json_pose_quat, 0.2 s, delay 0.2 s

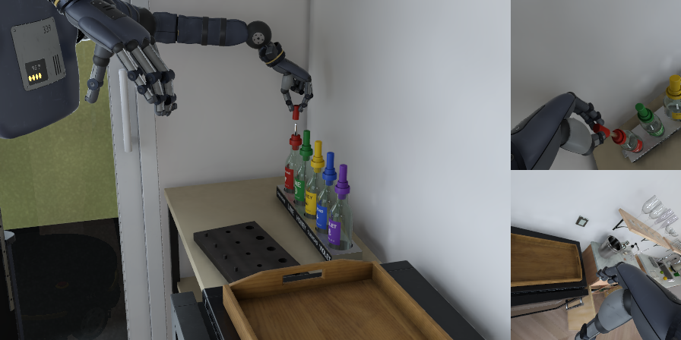R 456 -255 566, 0 0 -100, 100 0 0, 96, tips 15 -12 123, 21 106 124, 4 106 125, -13 107 122, -28 104 102. L 382 721 283, 0 0 -100, -87 -50 0, 7, tips 15 -35 124, 23 -57 125, 5 -57 125, -10 -43 56, -22 -42 51. Base. Camera 939 -1048 819, -33 87 -36, 93 36 0
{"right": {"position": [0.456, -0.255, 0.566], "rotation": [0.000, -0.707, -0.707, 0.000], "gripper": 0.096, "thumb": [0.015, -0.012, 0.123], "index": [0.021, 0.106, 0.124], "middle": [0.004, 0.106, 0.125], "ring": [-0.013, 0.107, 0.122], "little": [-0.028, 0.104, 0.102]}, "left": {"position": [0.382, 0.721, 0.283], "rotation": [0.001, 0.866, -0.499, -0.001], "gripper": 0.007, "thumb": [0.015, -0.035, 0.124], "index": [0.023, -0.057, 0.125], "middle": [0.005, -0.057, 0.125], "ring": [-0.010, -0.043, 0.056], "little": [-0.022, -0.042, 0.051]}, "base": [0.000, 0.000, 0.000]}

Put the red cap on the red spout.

{"right": {"position": [0.456, -0.255, 0.565]}, "left": {"position": [0.384, 0.720, 0.269], "rotation": [-0.007, 0.866, -0.499, 0.004], "gripper": 0.000, "thumb": [0.019, -0.054, 0.117], "index": [0.021, -0.046, 0.121], "middle": [0.005, -0.048, 0.121]}}
